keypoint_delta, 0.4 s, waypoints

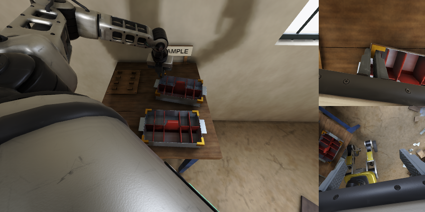R 354 6 7, 0 100 0, 74 0 -67, 110. L 10 405 500, 6 97 25, 98 0 -21, 7. Base. Head 42 54. Camera 465, 0 81 59, 100 0 0

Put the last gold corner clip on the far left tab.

L500513500493501501506501498 B500500500
